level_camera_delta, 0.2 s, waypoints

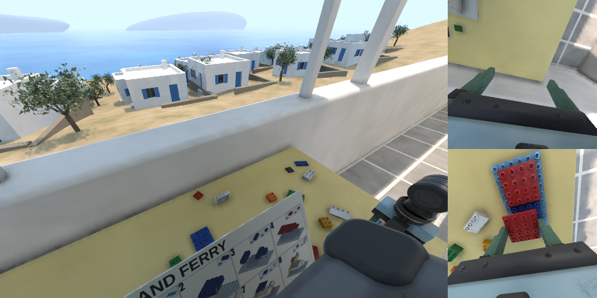R 478 516 247, -1 100 1, 49 1 -87, 63. L -490 179 15, 0 100 1, -86 0 -51, 110. Base. Head -31 37. Camera 578, 0 60 80, 100 0 0

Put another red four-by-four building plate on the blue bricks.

R514501492500498499490 L500500500501500501500 B500500500 E500500
